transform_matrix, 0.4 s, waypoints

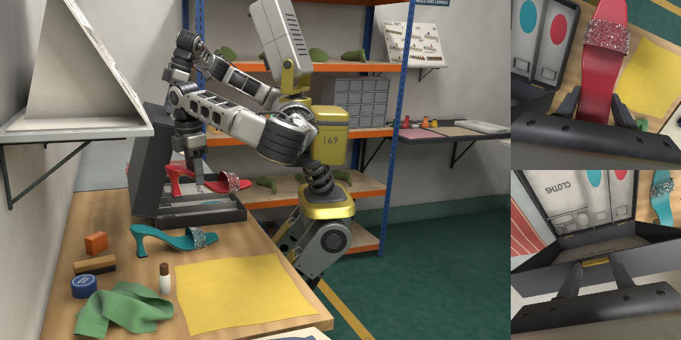R 435 48 323, 31 10 -95, -31 95 0, 50. L 316 325 193, -10 -5 -99, -44 90 0, 54. Base. Camera 172 1336 531, -1 -95 -30, -100 0 2
right matrix: -0.900 -0.312 0.305 0.435 -0.295 0.950 0.102 0.048 -0.322 0.002 -0.947 0.323; gripper: 0.050
left matrix: -0.894 -0.438 -0.098 0.316 -0.435 0.899 -0.047 0.325 0.109 0.000 -0.994 0.193; gripper: 0.054
base: 0.000 0.000 0.000

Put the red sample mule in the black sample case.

right matrix: -0.861 -0.312 0.401 0.519 -0.282 0.950 0.135 0.075 -0.423 0.003 -0.906 0.328; gripper: 0.040
left matrix: -0.939 -0.327 -0.102 0.329 -0.326 0.945 -0.033 0.284 0.107 0.002 -0.994 0.140; gripper: 0.044
